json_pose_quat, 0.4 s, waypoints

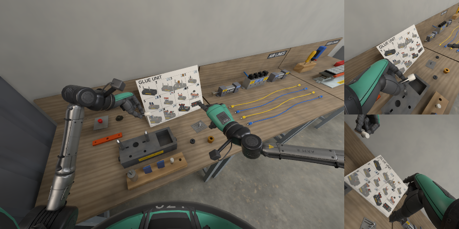R 445 -157 255, 70 11 -71, 61 44 67, 71, tips 15 -12 123, 15 105 124, 6 43 75, -10 40 66, -21 39 60. L 432 115 284, -7 -46 -89, -100 8 3, 1, tips 15 -35 124, 16 -57 126, 6 -45 64, -10 -43 57, -22 -42 51. Base. Head -2 47. Camera 82 -3 656, 68 -2 -74, -3 -100 0
{"right": {"position": [0.445, -0.157, 0.255], "rotation": [0.296, 0.473, 0.794, 0.243], "gripper": 0.071, "thumb": [0.015, -0.012, 0.123], "index": [0.015, 0.105, 0.124], "middle": [0.006, 0.043, 0.075], "ring": [-0.010, 0.040, 0.066], "little": [-0.021, 0.039, 0.060]}, "left": {"position": [0.432, 0.115, 0.284], "rotation": [0.185, 0.661, -0.711, 0.150], "gripper": 0.001, "thumb": [0.015, -0.035, 0.124], "index": [0.016, -0.057, 0.126], "middle": [0.006, -0.045, 0.064], "ring": [-0.010, -0.043, 0.057], "little": [-0.022, -0.042, 0.051]}, "base": [0.000, 0.000, 0.000], "head": [-0.032, 0.822]}

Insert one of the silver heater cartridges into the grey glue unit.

{"right": {"position": [0.444, -0.157, 0.255], "middle": [0.006, 0.043, 0.074]}, "left": {"position": [0.492, 0.046, 0.269], "rotation": [0.237, 0.638, -0.705, 0.200], "gripper": 0.000, "thumb": [0.016, -0.047, 0.120], "index": [0.018, -0.044, 0.121], "middle": [0.006, -0.044, 0.064], "little": [-0.021, -0.042, 0.051]}}
